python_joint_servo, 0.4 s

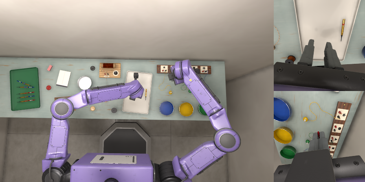R joints 124 51 53 92 81 96 76, 542 -302 180, 0 0 -100, 95 31 0, 4. L joints 97 3 76 82 71 93 34, 458 -82 92, 0 1 -100, -26 -96 0, 28. Torso joints 724. Base. Camera 341 -89 1169, 13 -1 -99, 2 -100 1
right.servo_j([2.159, 0.890, 0.923, 1.608, 1.420, 1.674, 1.321])
right.gripper.move(0.004)
left.servo_j([1.690, 0.045, 1.329, 1.429, 1.242, 1.627, 0.598])
left.gripper.move(0.028)
torso.move(0.724)
base.move(0.000, 0.000, 0.000)

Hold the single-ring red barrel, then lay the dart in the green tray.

right.servo_j([2.159, 0.889, 0.923, 1.609, 1.420, 1.674, 1.323])
right.gripper.move(0.000)
left.servo_j([1.591, -0.213, 1.324, 1.108, 1.215, 1.618, 0.788])
